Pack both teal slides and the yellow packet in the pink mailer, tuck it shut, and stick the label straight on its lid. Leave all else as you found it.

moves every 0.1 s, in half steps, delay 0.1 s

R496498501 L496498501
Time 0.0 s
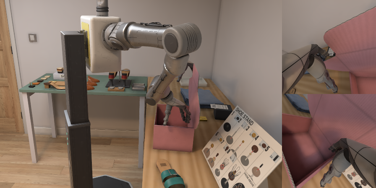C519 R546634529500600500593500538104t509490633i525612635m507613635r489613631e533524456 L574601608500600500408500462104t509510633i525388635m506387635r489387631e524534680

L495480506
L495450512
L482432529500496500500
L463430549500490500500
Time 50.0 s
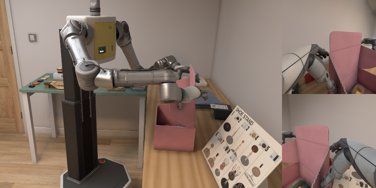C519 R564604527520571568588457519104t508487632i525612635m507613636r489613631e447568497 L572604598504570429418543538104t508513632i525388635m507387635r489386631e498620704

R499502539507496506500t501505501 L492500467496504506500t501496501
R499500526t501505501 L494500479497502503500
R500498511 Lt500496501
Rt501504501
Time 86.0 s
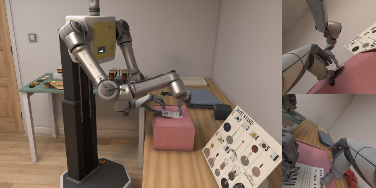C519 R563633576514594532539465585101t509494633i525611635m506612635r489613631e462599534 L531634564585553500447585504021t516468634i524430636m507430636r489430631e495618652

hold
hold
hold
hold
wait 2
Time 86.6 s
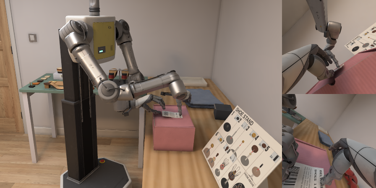C519 R563633576514594532539465585102t509494633i525611635m506612635r489613631e462599534 L531634564585553500447585504021t516468634i524430636m507430636r489430631e495618652

hold
hold
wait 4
L496474512t500502501i500498500m500498500r500498500e487510518
R497512503 L492450529499502503500t499506501i500495500m500495500r500494500e471524543
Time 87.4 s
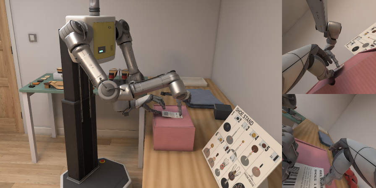C519 R563633576514594532539465585101t509494633i525611635m506612635r489613631e462599534 L531632565585553500447585504022t515468634i524430636m507430636r489430631e494619653

R478512504 L498446563500506504500t499509500i500492500m500492500r500491500e478530579
R457514505 L507454593500510504500t498511500i500490500m500490500r500489500
R443512506506498498500t500499500 L508460608500510506500t498511500i500489500m500489500r500489500
R438512506t500498500 L507462611500510506500t498511500i500488500m500489500r500489500e508510619
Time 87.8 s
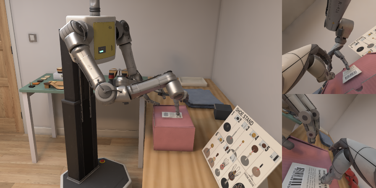C519 R556633576515594532538465586099t510497633i525611635m506612635r489613631e456603532 L531622581582558495443582507044t514480635i525419636m507419636r489418631e493624673

R439512503506498500500 L508462608500510506500t498511500i500488500m500489500r500489500e494506622
R439512503 L509462603500510506500t498511500i500489500m500489500r500489500e500496615
R441512503 L509468586500508504500t498511500i500489500m500488500r500489500e511488594
R448506502 L505476566501506502500t498511499i500489500m500488500r500489500e516486571
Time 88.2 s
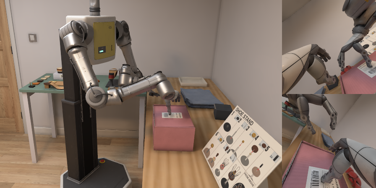C519 R545633577515593533536464586097t510498634i525611635m506612635r489613631e445607530 L533614602578562489439579512072t511493635i525405636m507405636r489404631e493623697

R465484498 L502488535t498512499i500489500m499489500r500489500
R485456495504498500500 L500496511500500500500t498512499i500489499m499489499r500489500
R500440477t499496500 Lt498510499i500493500m500490500r500490500
R503440456t499495500 Lt499506499i500494499
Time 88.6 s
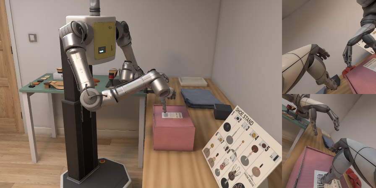C519 R541626575515593534536463586101t509494633i525611635m506612635r489613631e442606527 L533613607577562488439578513101t509508634i525391635m506391635r489390632e495622703

R506442431
R508446412
R509448405
R508450407
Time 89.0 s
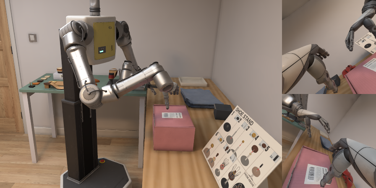C519 R543614557515593535536462585104t509490633i525611635m506612635r489613631e445598517 L533613607577562488439578513104t509510633i525388635m507387636r489387632e494622702

R507458423
R504468443
R502482471
R499492492
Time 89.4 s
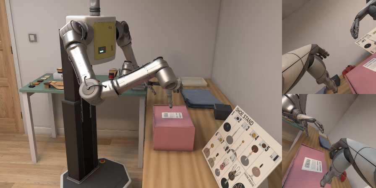C519 R544608544515593535536462585104t509490633i525611635m506612635r489613631e447591512 L533613606577562488439578513104t509510633i525388635m507387636r489387632e494622702

hold
hold
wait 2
R500500504
R501502504 L496498501
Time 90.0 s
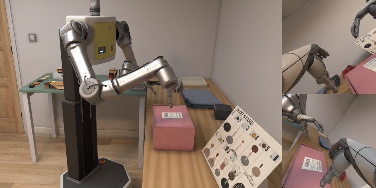C519 R544608544515593535536462585104t509490633i525611635m506612635r489613631e447591512 L533613607577562488439578513104t509510633i525388635m507387636r489387632e494622702

hold
R499498503
hold
hold
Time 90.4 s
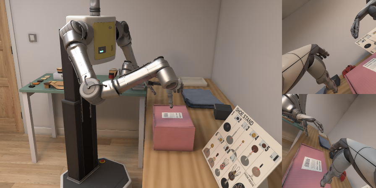C519 R544608544515593535536462585104t509490633i525611635m506612635r489613631e447591512 L533613606577562488439578513104t509510633i525388635m507387636r489387632e494622702

hold
hold
hold
hold
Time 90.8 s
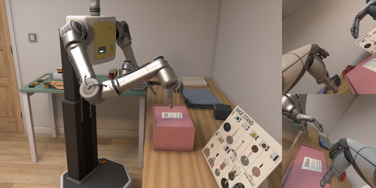C519 R544608544515593535536462585104t509490633i525611635m506612635r489613631e447591512 L533613606577562488439578513104t509510633i525388635m507387636r489387632e494622702

hold
hold
hold
hold
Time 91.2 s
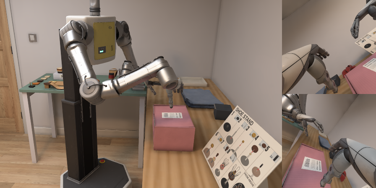C519 R544608544515593535536462585104t509490633i525611635m506612635r489613631e447591512 L533613606577562488439578513104t509510633i525388635m507387636r489387632e494622702

done
